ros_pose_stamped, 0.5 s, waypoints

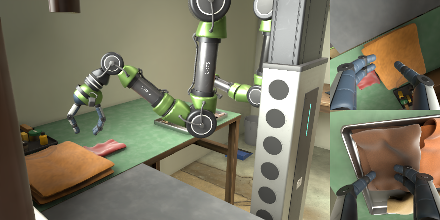R 443 -314 24, 4 0 -100, -2 100 0, 40, tips 0 -29 145, 12 27 146, -12 28 147. L 351 513 187, 7 12 -99, 47 87 14, 40, tips 0 29 145, 12 -28 147, -12 -28 147. Base. Camera -462 975 534, 66 -68 -30, -72 -69 -1
right_pose: {position: {x: 0.4433, y: -0.3143, z: 0.0241}, orientation: {x: -0.010, y: 1.000, z: 0.000, w: 0.018}}
right_gripper: {position: 0.0395}
right_thumb: {thumb_x: 0.0000, thumb_y: -0.0289, thumb_z: 0.1455}
right_index: {index_x: 0.0115, index_y: 0.0274, index_z: 0.1463}
right_middle: {middle_x: -0.0115, middle_y: 0.0279, middle_z: 0.1466}
left_pose: {position: {x: 0.3511, y: 0.5135, z: 0.1871}, orientation: {x: 0.243, y: 0.968, z: 0.067, w: 0.017}}
left_gripper: {position: 0.0402}
left_thumb: {thumb_x: 0.0000, thumb_y: 0.0292, thumb_z: 0.1453}
left_index: {index_x: 0.0115, index_y: -0.0278, index_z: 0.1469}
left_middle: {middle_x: -0.0115, middle_y: -0.0285, middle_z: 0.1467}
base: {forward: 0.0000, left: 0.0000, turn_left: 0.000}

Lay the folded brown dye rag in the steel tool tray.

right_pose: {position: {x: 0.4429, y: -0.3064, z: 0.0571}, orientation: {x: -0.019, y: 1.000, z: -0.001, w: 0.018}}
right_gripper: {position: 0.0441}
right_thumb: {thumb_x: 0.0000, thumb_y: -0.0320, thumb_z: 0.1455}
right_index: {index_x: 0.0115, index_y: 0.0294, index_z: 0.1463}
right_middle: {middle_x: -0.0115, middle_y: 0.0299, middle_z: 0.1466}
left_pose: {position: {x: 0.3442, y: 0.5212, z: 0.1917}, orientation: {x: 0.237, y: 0.969, z: 0.067, w: 0.016}}
left_gripper: {position: 0.0399}
left_thumb: {thumb_x: 0.0000, thumb_y: 0.0291, thumb_z: 0.1449}
left_index: {index_x: 0.0115, index_y: -0.0277, index_z: 0.1470}
left_middle: {middle_x: -0.0115, middle_y: -0.0282, middle_z: 0.1467}
